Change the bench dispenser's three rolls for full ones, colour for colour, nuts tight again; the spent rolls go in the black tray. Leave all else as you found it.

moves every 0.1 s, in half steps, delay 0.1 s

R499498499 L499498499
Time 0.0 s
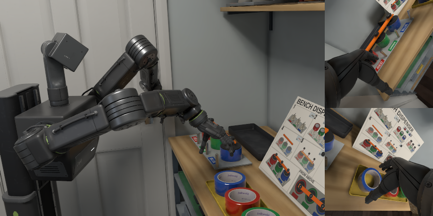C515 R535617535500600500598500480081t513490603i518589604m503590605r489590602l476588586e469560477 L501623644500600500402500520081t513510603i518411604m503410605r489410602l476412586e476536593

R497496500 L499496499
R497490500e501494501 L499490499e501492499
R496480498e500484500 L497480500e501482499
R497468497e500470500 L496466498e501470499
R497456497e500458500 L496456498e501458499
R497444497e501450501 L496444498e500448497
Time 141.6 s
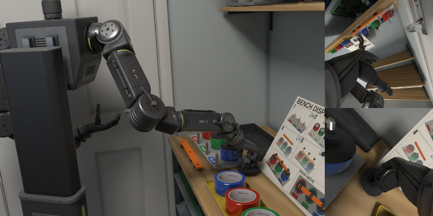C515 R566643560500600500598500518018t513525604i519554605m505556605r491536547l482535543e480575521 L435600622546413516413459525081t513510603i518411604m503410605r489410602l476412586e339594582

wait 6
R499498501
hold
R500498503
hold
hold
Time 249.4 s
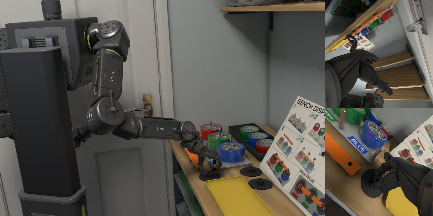C515 R531645557501600500596499528022t513520605i520555605m505555605r492534556l482533550e450574513 L435599622546412516412459525081t513510603i518411604m503410605r489410602l476412586e339594582

Rt501516496i499492498m500495498l501500498
Rt501513496m500493497r500500497l501500498
Rt501513496i499493498m500492497l501500498
Rr500500498
Ri499493498r500500498l500500498
Rr500500498l500500498
hold
R499496501r500500498l500500498
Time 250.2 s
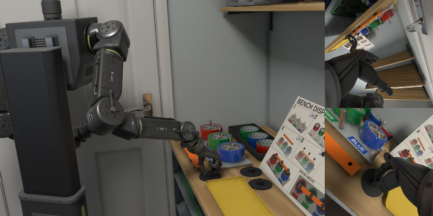C515 R531645557501600500596499528017t513524604i520552605m506555605r492534551l482533546e450574513 L435599622546412516412459525081t513510603i518411604m503410605r489410602l476412586e339594582

R499476501e506484486
R499450501e507474478
R501416504r500501498l500501499e508462468
R507392510e513460467
R521384529501496501500t501515496i499493498m499492497e537466472
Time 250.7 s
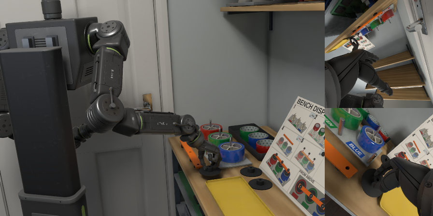C515 R531638557501600500596499528017t513524604i520552605m506555605r492534549l482534544e450571511 L435600622546412516412459525081t513510603i518411604m503410605r489410602l476412586e339594582

R540392553501492501500t501517495i499492498m499491497r499501499l500501499e563482486
R558412577499486501500t501519494i498491497m499490496e581514515
R571432595499482501500e599530534
R579448604500480500500r500501499e613530546
R582458607500478500500i499491497
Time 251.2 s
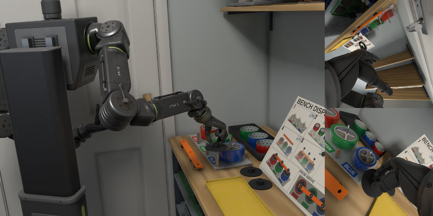C515 R540620568500600500594500534016t512524604i519551605m505555605r491535547l482535543e461569509 L435599622546412516412459525081t513510603i518411604m503410605r489410602l476412586e339594582

R579464604500480500500
R574470595500482500500
R556488576501486499500
R540506555501490499500
R521520532
